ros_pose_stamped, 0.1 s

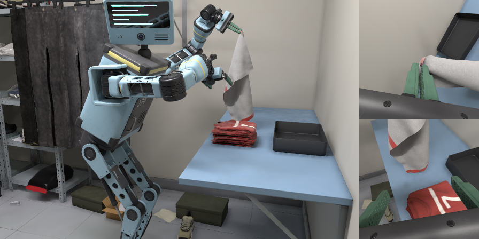R 484 96 1114, 34 74 -58, 94 -25 22, 108. L 539 325 1384, 87 -12 -49, -50 -22 -84, 5. Base. Camera 785 -1577 1361, -29 93 -25, 96 30 0
right_pose: {position: {x: 0.4836, y: 0.0963, z: 1.1142}, orientation: {x: -0.674, y: -0.580, z: -0.416, w: 0.191}}
right_gripper: {position: 0.1076}
left_pose: {position: {x: 0.5390, y: 0.3255, z: 1.3840}, orientation: {x: -0.655, y: 0.560, z: -0.427, w: 0.274}}
left_gripper: {position: 0.0048}
base: {forward: 0.0000, left: 0.0000, turn_left: 0.000}

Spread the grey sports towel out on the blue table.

right_pose: {position: {x: 0.4835, y: 0.0963, z: 1.1142}, orientation: {x: -0.674, y: -0.580, z: -0.416, w: 0.191}}
left_pose: {position: {x: 0.5389, y: 0.3255, z: 1.3843}, orientation: {x: -0.655, y: 0.559, z: -0.428, w: 0.274}}
left_gripper: {position: 0.0000}
base: {forward: 0.0000, left: -0.0001, turn_left: 0.000}
